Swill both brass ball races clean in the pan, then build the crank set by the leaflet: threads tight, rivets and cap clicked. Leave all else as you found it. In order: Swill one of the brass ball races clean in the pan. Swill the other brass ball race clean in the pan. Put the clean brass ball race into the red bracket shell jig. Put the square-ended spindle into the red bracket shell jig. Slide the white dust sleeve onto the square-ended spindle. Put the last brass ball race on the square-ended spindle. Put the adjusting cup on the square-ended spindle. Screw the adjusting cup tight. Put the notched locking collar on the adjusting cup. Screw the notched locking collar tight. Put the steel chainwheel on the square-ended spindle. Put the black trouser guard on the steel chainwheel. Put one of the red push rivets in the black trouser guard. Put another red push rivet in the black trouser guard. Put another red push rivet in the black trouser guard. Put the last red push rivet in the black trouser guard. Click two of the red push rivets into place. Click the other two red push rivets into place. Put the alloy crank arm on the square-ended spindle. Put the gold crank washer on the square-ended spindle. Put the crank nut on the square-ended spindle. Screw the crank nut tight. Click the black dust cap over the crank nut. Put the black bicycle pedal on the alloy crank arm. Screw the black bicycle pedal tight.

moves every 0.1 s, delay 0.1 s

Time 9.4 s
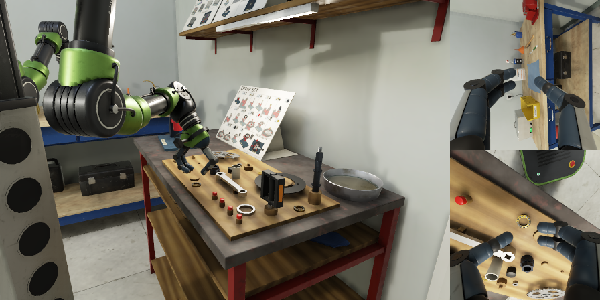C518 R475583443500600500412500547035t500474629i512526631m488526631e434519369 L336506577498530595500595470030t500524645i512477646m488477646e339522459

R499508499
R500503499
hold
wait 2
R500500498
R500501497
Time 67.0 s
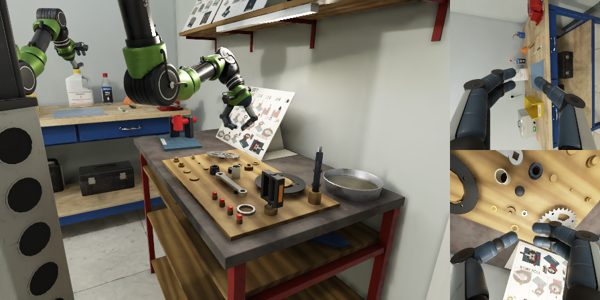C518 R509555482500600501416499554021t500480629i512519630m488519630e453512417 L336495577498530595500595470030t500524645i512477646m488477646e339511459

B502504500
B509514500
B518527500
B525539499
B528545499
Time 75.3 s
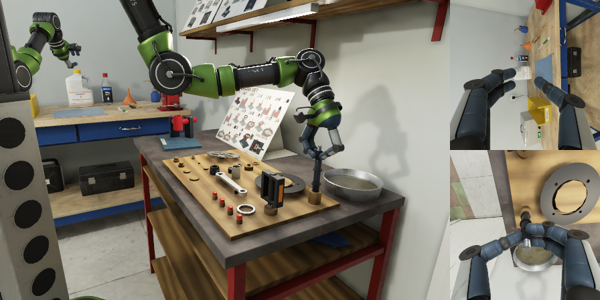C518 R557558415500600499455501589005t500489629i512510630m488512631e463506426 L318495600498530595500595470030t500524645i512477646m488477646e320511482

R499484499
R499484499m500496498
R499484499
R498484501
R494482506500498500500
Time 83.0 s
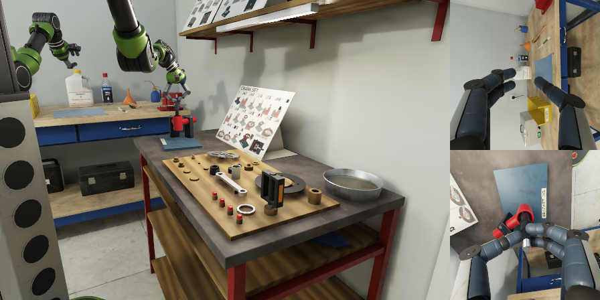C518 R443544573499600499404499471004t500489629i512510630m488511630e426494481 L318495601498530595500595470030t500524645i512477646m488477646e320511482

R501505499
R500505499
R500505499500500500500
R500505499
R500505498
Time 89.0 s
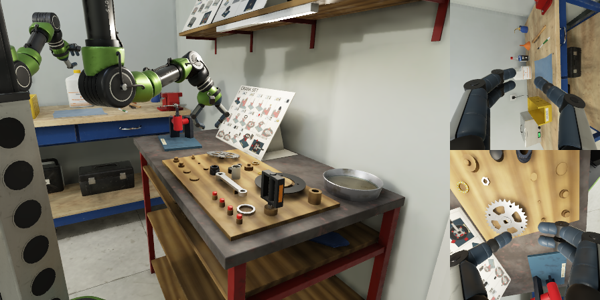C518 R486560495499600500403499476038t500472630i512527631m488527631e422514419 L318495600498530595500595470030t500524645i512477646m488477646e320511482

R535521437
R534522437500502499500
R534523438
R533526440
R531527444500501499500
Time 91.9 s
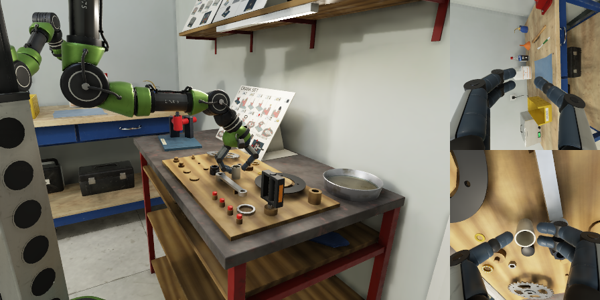C518 R506584457500600500402500479030t500476630i512523631m488523631e412513418 L318495600498530595500595470030t500524645i512477646m488477646e320511482

Rt500505500i500495500m500495500
Rt500505500i500495500m500495500
Rt500501500i500499500m500499500
Rt500502498i500499499m500499499
Rt500504497i500497498m500497498
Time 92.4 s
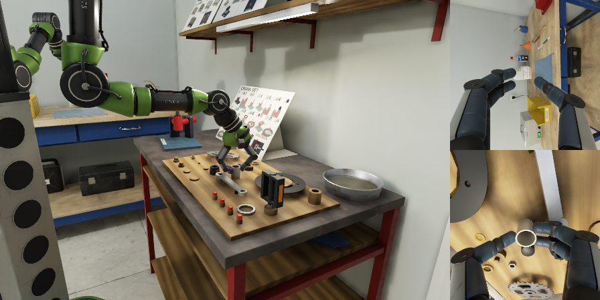C518 R506584457500600500402500479023t500480630i512520631m488519631e412513418 L318495600498530595500595470030t500524645i512477646m488477646e320511482

hold
Rt500504498
hold
hold
R500494500
R498487502
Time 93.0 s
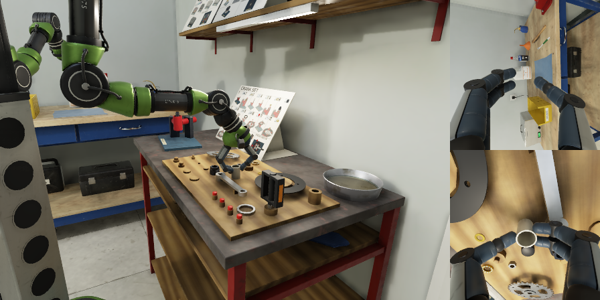C518 R506584457500600500402500480022t500480629i512519630m488519630e412513418 L318495600498530595500595470030t500524645i512477646m488477646e320511482

R493476512
R486467523
R479461537
R473461546
R469463553
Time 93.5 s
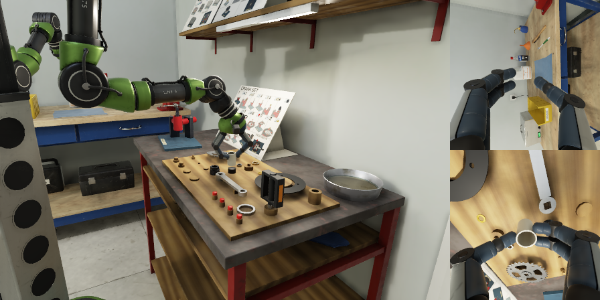C518 R501572468500600500402500479022t500480629i512519630m488519630e412512415 L318495600498530595500595470030t500524645i512477646m488477646e320511482

R468465556
R467467557
R467469558
R466471558501500502500
R466472559
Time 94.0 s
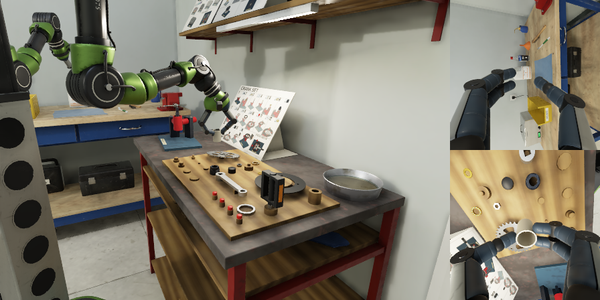C518 R488559491501600500402500480022t500481629i512519630m488519630e421513418 L318495600498530595500595470030t500524645i512477646m488477646e320511482

R466473559
R466474559
R465475560500500501500
R465475560
R465476560
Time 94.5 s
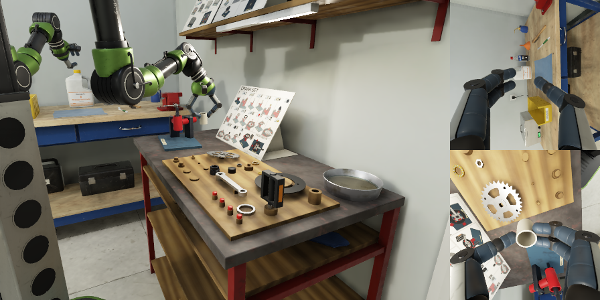C518 R474548516499600500402499480022t500481629i512519630m488519630e429513434 L318495600498530595500595470030t500524645i512477646m488477646e320511482

R465476560500500501500
R465477560
R465478560
R465479560500500501500
R465480560
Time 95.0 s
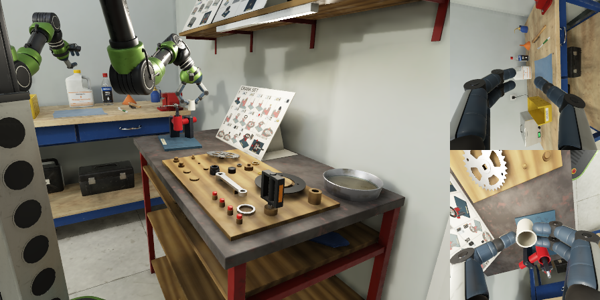C518 R461539541499600499402499480022t500481629i512519630m488519630e431508456 L318495600498530595500595470030t500524645i512477646m488477646e320511482

R465481561
R465483561
R465487560
R467490556501500501500
R474497544
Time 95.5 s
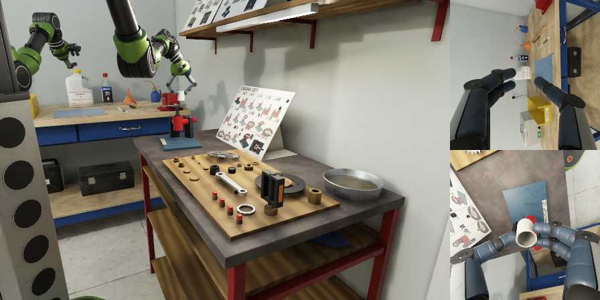C518 R447534567498600499402498480022t500481629i512519630m488519630e427496479 L318495601498530595500595470030t500524645i512477646m488477646e320511482

R482502530t500503499i500496498m500496498
R490504516
hold
hold
hold
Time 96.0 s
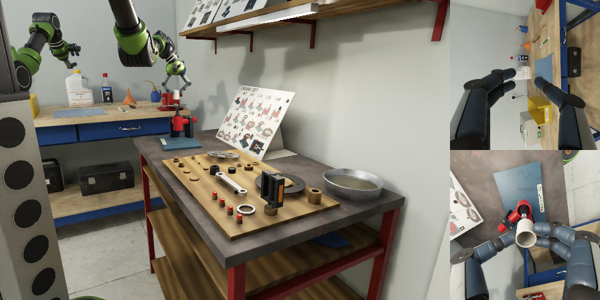C518 R442534575498600499402498480022t500480629i512519630m488519630e426490486 L318495600498530595500595470030t500524645i512477646m488477646e320511482

R501500498
hold
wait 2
R502499498
hold
hold
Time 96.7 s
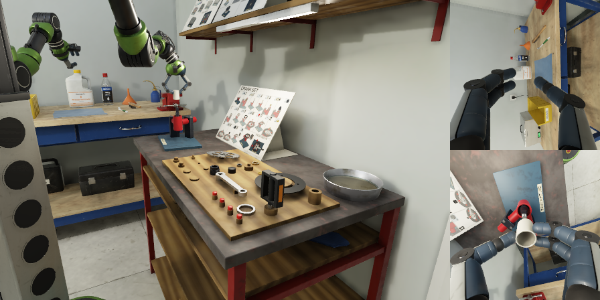C518 R442535575498600499402498480022t500480629i512519630m488519630e426491486 L318495600498530595500595470030t500524645i512477646m488477646e320511482

hold
hold
R501506496499499500500
R501513494
R501519493
R501520494
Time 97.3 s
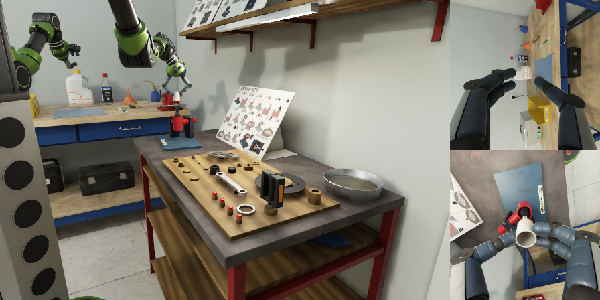C518 R443538574498600498402497479022t500480629i512519630m488519630e426491485 L318495600498530595500595470030t500524645i512477646m488477646e320511482

R501520496
R501520497
R500520498
R500519499
R500519499
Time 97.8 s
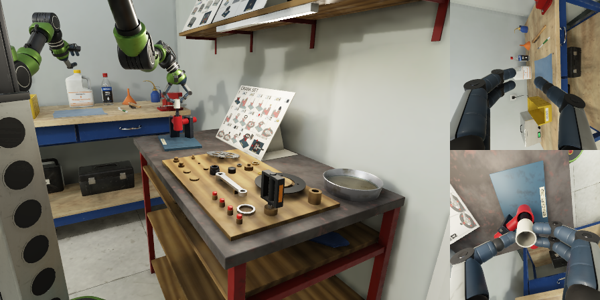C518 R443546573498600498402497479022t500480629i512519630m488519630e426492484 L318495600498530595500595470030t500524645i512477646m488477646e320511482

R500519499
R500519498
R500519498
R501518498
R501517498
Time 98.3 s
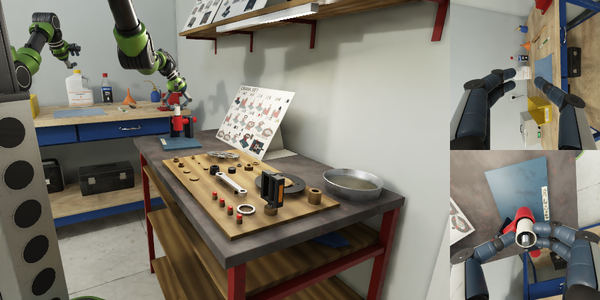C518 R442555573498600498402497479022t500480629i512519630m488519630e426492484 L318495600498530595500595470030t500524645i512477646m488477646e320511482

R501511499
R500506499
hold
hold
hold
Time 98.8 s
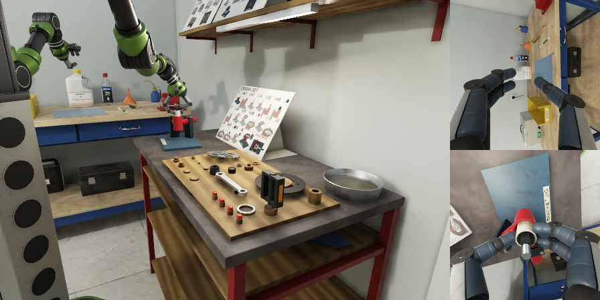C518 R442558573498600498402497479022t500480629i512519630m488519630e426492484 L318495600498530595500595470030t500524645i512477646m488477646e320511482

hold
R501501498
R501503499500501499500
R501505499
R501505499
R501505498
R501504498t500502500i500497499m500497499
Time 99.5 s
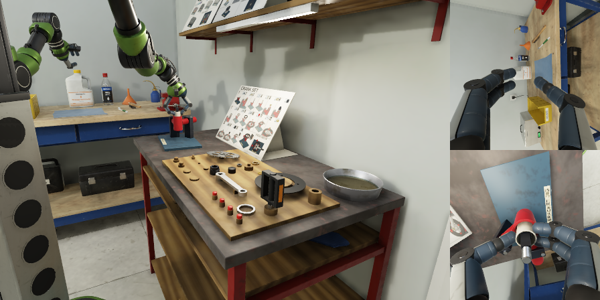C518 R443559573499600498402498480022t500480629i512519630m488519630e426492485 L318495600498530595500595470030t500524645i512477646m488477646e320511482

R501503498t500501500i500499500m500499500
R500499498t500499500i500501500m500501500
Rt500497500i500502500m500502500
R501499499t500496500i500503499m500503499
R501499499t500496501i500504500m500504500
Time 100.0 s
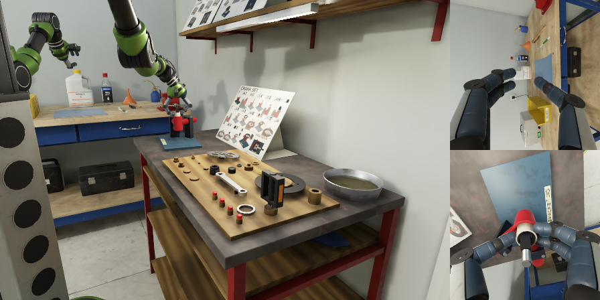C518 R443560573499600498402499480025t500479629i512521631m488521631e426492485 L318495600498530595500595470030t500524645i512477646m488477646e320511482

Rt500497501i500503500m500503500
Rt500498500
R500498498
R500494493t500499500
R500488486500501500500
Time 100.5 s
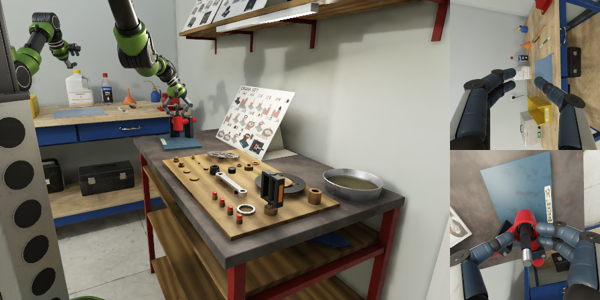C518 R443559573499600498402498480032t500475629i512524630m488524630e426492484 L318495600498530595500595470030t500524645i512477646m488477646e320511482

R502488469500503500500
R503491452500505500500t500499500i500502500m500502500
R507498438500506500500
R512503431500507500500
R518507430500507500500
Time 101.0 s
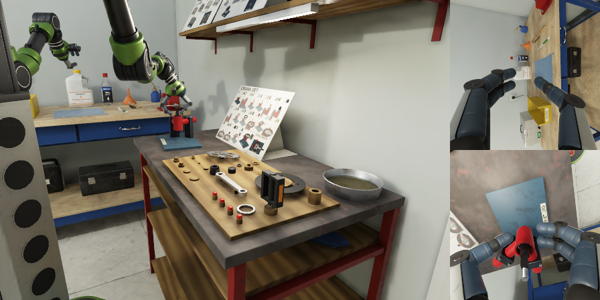C518 R444557555499600499401499486035t500474629i512526630m488526630e426503467 L318495600498530595500595470030t500524645i512477646m488477646e320511482

R523510431500508500500
R528512434500508500500
R534513437500508499500
R539514441500507499500
R544515445500507499500
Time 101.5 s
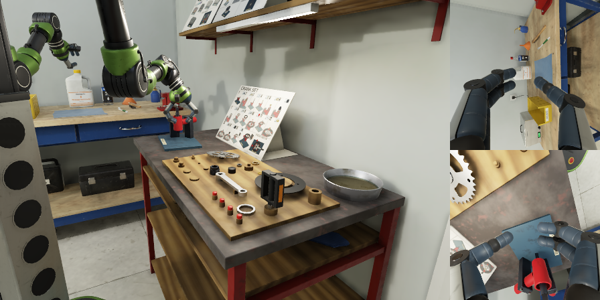C518 R455561529499600500400499497035t500474629i512526630m488526630e428512443 L318495600498530595500595470030t500524645i512477646m488477646e320511482

R548516448499507500500
R551516452499507499500
R554516456500507499500
R557516460500507499500
R559517463500506499500
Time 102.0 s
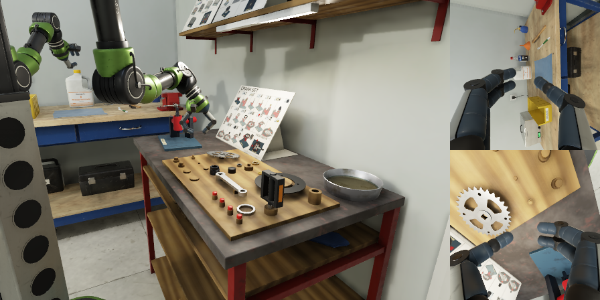C518 R476568510499600500400499506035t500474629i512526630m488526630e428513430 L318495600498530595500595470030t500524645i512477646m488477646e320511482

R561517466500506499500
R562518469500506499500
R564517472500506499500
R565518475500506499500
R566519477500505499500
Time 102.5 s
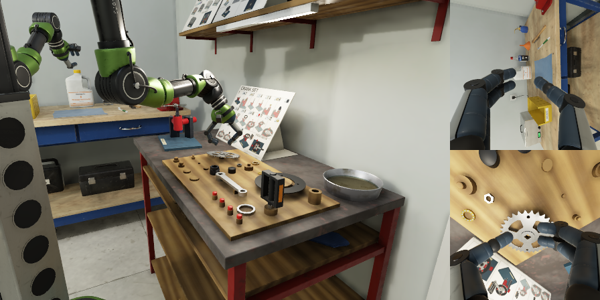C518 R501575497499600500401499515035t500474629i512526630m488526630e431513431 L318495600498530595500595470030t500524645i512477646m488477646e320511482

R564520480500505498500
R561521483500504498500
R550521487500503498500
R536519491500502499500
R521513495
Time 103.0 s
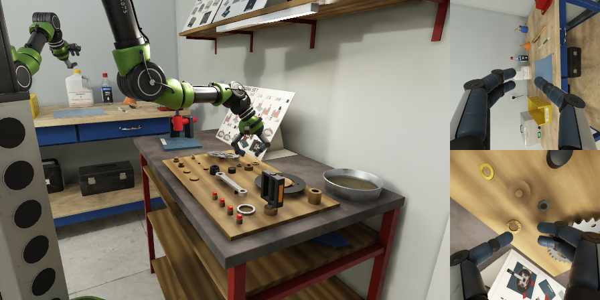C518 R524584490500600500402500520035t500474629i512526630m488526630e442511438 L318495600498530595500595470030t500524645i512477646m488477646e320511482

hold
hold
hold
hold
hold
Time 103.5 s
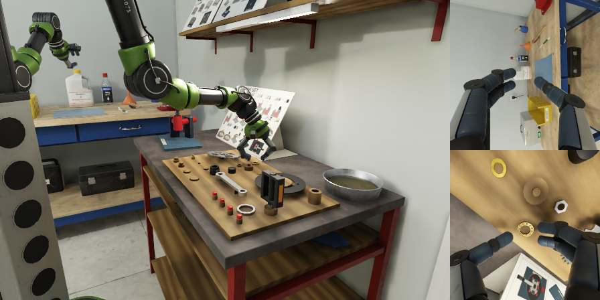C518 R526586489500600500402500521035t500474629i512526630m488526630e444511439 L318495600498530595500595470030t500524645i512477646m488477646e320511482

hold
hold
R499499500
R498499500
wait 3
R500500499
R500501499500501500500
R501503500
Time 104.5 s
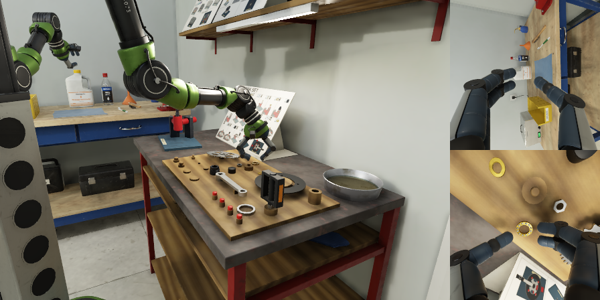C518 R526586490500600500402500521035t500474629i512526630m488526630e444511439 L318495600498530595500595470030t500524645i512477646m488477646e320511482

R501504500
R500505500
R500506499
R499506499
R500506499
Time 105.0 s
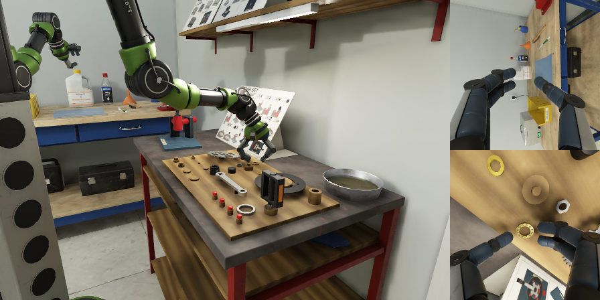C518 R526588490500600500402500522035t500474629i512526630m488526630e445510440 L318495600498530595500595470030t500524645i512477646m488477646e320511482

R500505500
R500506500
R500505499
R499504499
R499499499
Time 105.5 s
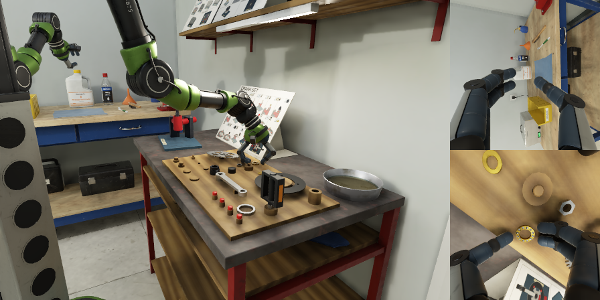C518 R526590490500600500402500522034t500474629i512526630m488526630e445510441 L318495600498530595500595470030t500524645i512477646m488477646e320511482

Rt500499501
Rt500499501
Rt500499501
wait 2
Rt500505500i500495500m500495500
hold
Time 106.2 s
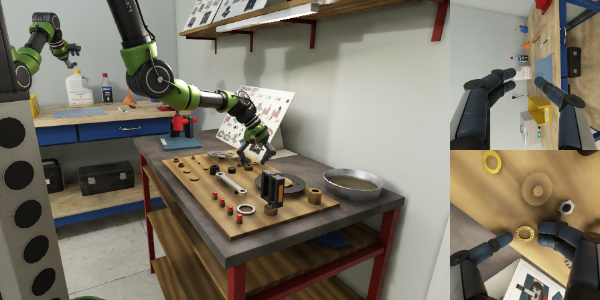C518 R526590490500600500402500522035t500474630i512526630m488526630e445510440 L318495600498530595500595470030t500524645i512477646m488477646e320511482

Rt500505500i500495500m500495500
Rt500505500i500495500m500495500
Rt500505500i500495500m500495500
Rt500505500i500495500m500495500
Rt500499500i500498500m500501500
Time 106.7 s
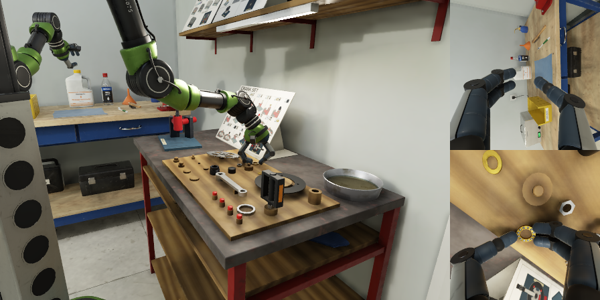C518 R526590490500600500402500522020t500481630i512518631m488519631e445510440 L318495600498530595500595470030t500524645i512477646m488477646e320511482

Rt500502499m500498499
Rt500505497i500497498m500496498
hold
Ri500496498
hold
hold
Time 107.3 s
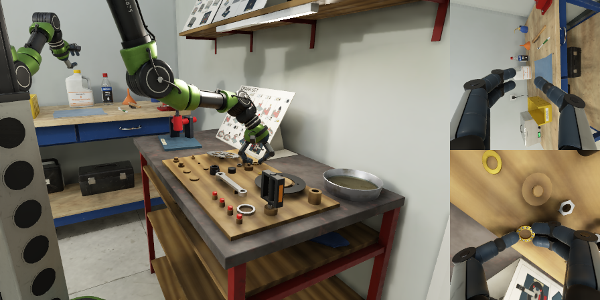C518 R526590490500600500402500522017t500483628i512518631m488518631e445510440 L318495600498530595500595470030t500524645i512477646m488477646e320511482

Rt500502500i500498499m500497499
Ri500497499
Rt500503499m500496498
R500499499i500496498
R499497499t500504499m500495498
R499492499i500495498
R494483504t500505498m500495498
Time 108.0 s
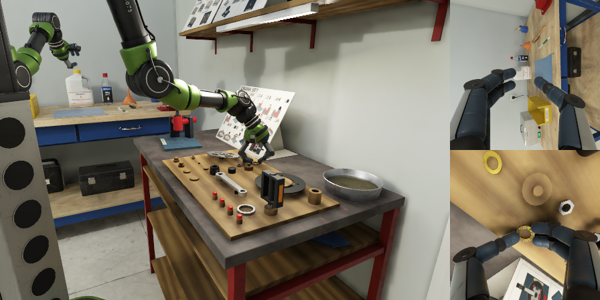C518 R526590490500600500402500522016t500484628i512517630m488518630e445510440 L318495600498530595500595470030t500524645i512477646m488477646e320511482

R487471511
R477463522500499500500t500507497m500495498
R467459531
R459460538500498500500
R456462543
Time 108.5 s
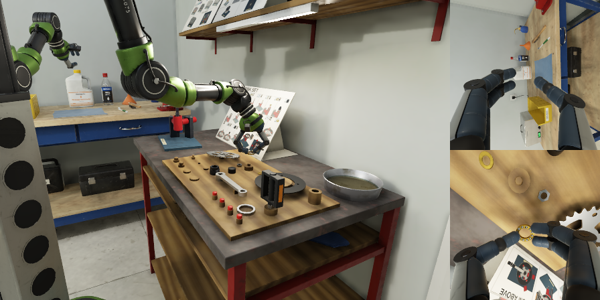C518 R519577497501600500402501521016t500484629i512517631m488517631e441511440 L318495600498530595500595470030t500524645i512477646m488477646e320511482

R454465544500498500500
R453467545500498500500
R452468546
R452469546500498500500
R451471547
